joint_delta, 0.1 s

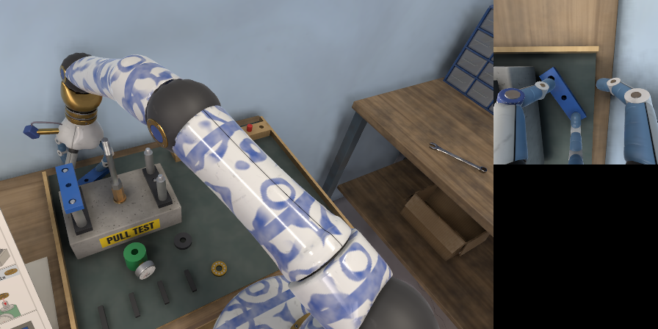R joints -19 68 -4 45 19 63 41, 665 259 825, 0 24 -97, 86 -49 -12, 71, tips 0 -44 147, 38 22 147, -37 22 146. Torso joints 516. Base. Camera 42 229 1453, 56 -40 -73, -47 -88 11

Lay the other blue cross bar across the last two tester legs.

R504499501505501497496502t500500500i500500500m496502501 B500500500
